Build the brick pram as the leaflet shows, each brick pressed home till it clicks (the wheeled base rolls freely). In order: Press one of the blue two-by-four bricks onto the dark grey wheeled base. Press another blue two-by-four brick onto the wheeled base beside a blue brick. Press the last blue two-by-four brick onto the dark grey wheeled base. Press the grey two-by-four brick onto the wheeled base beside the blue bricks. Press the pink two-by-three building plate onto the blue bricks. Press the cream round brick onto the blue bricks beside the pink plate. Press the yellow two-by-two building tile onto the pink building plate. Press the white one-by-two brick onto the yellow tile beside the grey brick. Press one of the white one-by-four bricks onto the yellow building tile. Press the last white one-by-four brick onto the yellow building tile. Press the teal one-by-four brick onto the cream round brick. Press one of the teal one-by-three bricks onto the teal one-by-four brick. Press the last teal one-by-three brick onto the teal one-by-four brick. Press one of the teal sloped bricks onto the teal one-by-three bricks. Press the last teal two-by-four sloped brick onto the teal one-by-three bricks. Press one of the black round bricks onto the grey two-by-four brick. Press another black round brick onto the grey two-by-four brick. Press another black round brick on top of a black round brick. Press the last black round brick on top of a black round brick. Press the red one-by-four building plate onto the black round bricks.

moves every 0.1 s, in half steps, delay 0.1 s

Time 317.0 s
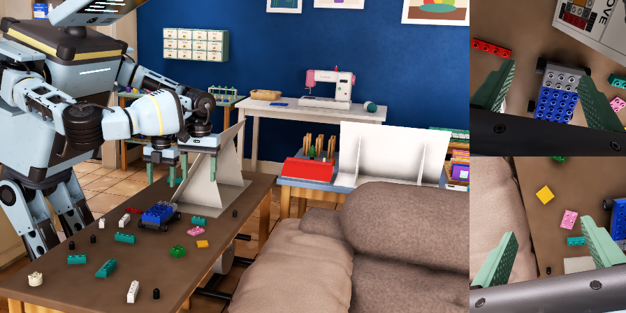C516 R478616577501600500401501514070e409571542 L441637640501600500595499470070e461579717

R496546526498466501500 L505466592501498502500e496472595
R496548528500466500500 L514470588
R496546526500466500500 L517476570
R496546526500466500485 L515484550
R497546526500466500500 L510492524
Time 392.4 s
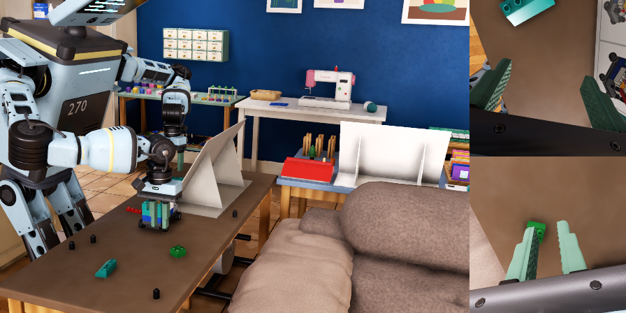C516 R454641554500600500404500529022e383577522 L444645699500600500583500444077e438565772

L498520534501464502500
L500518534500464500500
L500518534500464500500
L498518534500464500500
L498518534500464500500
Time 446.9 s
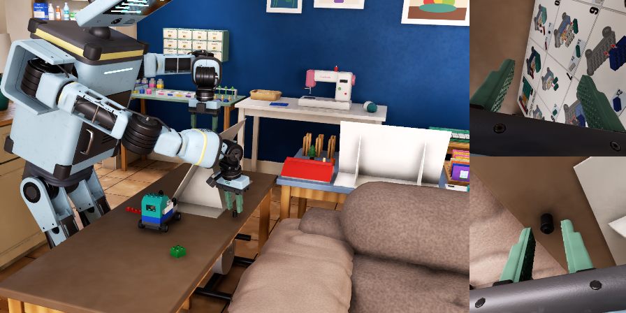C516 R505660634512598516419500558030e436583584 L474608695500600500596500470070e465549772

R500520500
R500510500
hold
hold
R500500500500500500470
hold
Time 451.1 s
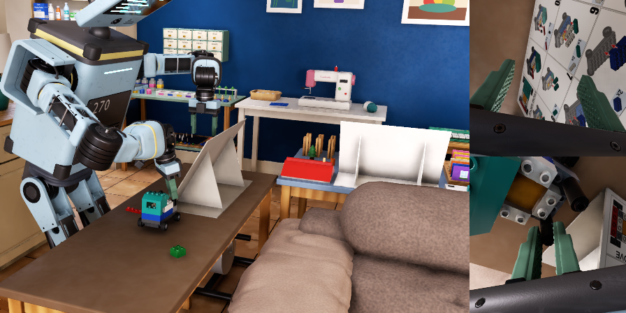C516 R454646625518598510453500588014e416584547 L474608695500600500596500470070e465549772

hold
R499502498
R500500500501500502510
R500498500501500502509
hold
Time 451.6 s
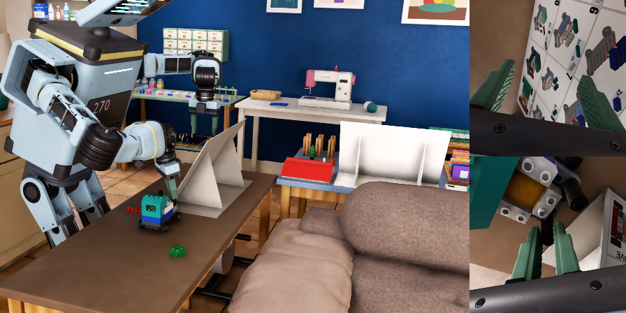C516 R454646624518598510453500588014e416584547 L474608695500600500596500470070e465549772

hold
R500496500
R500480500
R498462501500502500500
R485456505499512503500
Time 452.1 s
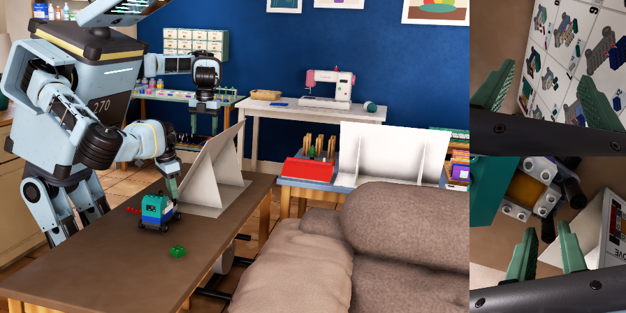C516 R454644624517598510453500588023e417583547 L474608695500600500595500470070e465549772

R471460509497524505506
R458480513497532505500e511502513
R450500516498534507500
R445510517499534509500
R445514517498534507500
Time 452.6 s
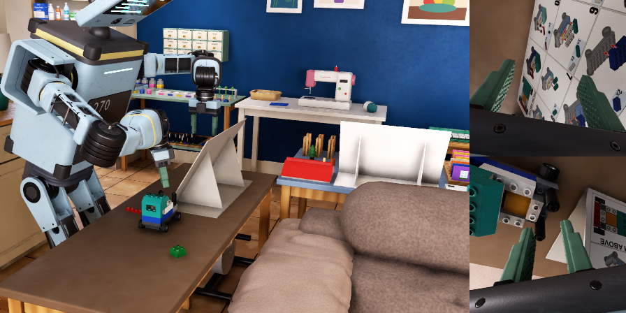C516 R445636627515599504473500596029e419583549 L474608695500600500596500470070e465549772

R445516517498534507500
R445516517499532509500
R447516517500534508500
R447520517500534508500
R450528516500534508500e485536517
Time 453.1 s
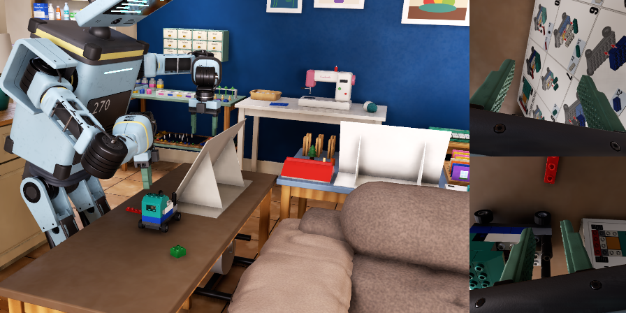C516 R430640632508600500506500600029e417593555 L474608695500600500596500470070e465549772

R456536514502534506500
R466544511502532506500
R473550508502530508500
R484550503502522506500
R492544500501510502500
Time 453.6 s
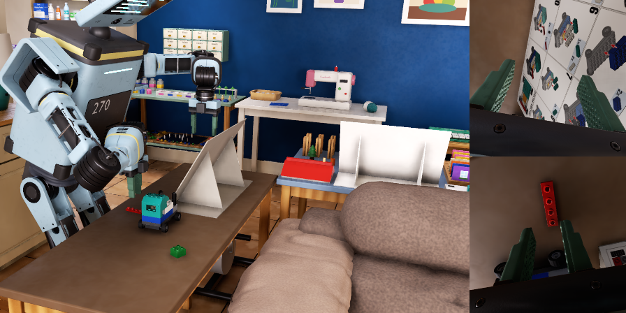C516 R419651635501600500536500593029e410603558 L474608695500600500595500470070e465549772

R498526501
hold
hold
hold
R500506506500502500500
R502512512
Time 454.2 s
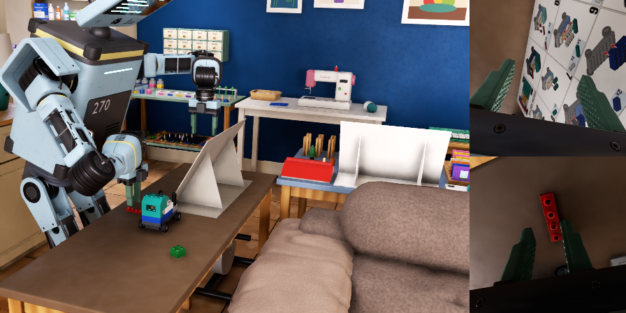C516 R418657635500600500540500591029e407606558 L474608695500600500596500470070e465549772

R500518508
R501522502
R500524500e497502499
R500522500
R502516499
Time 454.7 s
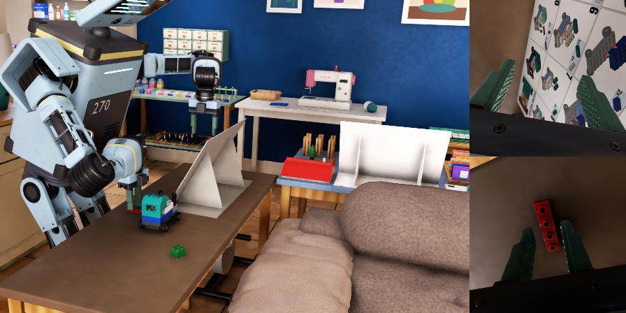C516 R418662637500600500541500591029e407607560 L474608695500600500596500470070e465549772

R500510500
hold
hold
R500500500500500500471
hold
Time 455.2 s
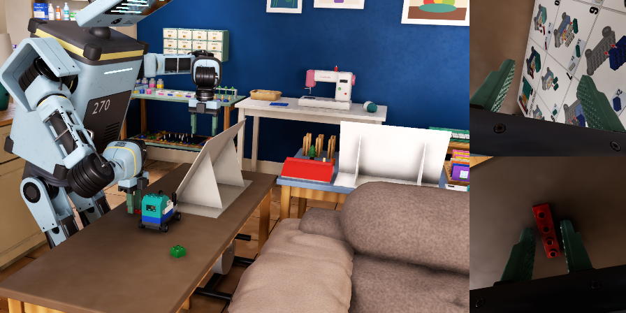C516 R418664637500600500541500591029e406608560 L474608695500600500596500470070e465549772

hold
hold
R500496500
R500478500
R504454499
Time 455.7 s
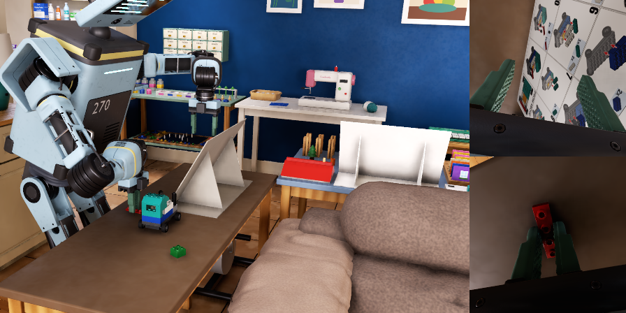C516 R418663637500600500541500591014e407607560 L474608695500600500596500470070e465549772

R510428497500498500500
R520412496500494500500e537466497
R538410488500492500500e546450492
R557418480500490500500e553428481
R573434473501490502500e545424477
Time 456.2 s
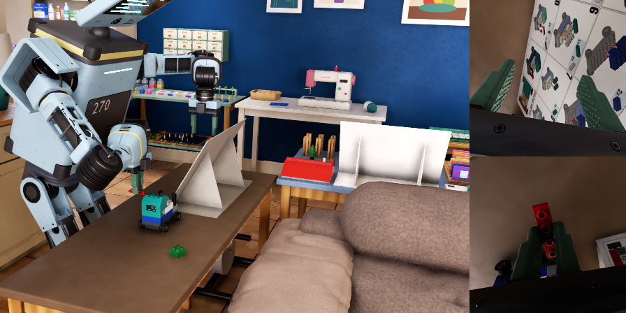C516 R424642635501600500537500593014e417596557 L474608695500600500596500470070e465549772

R587452469501492502500e529440478
R590472467500492500500e515458483
R583492470499492498500e509472489
R554518479499494498500
R520538492
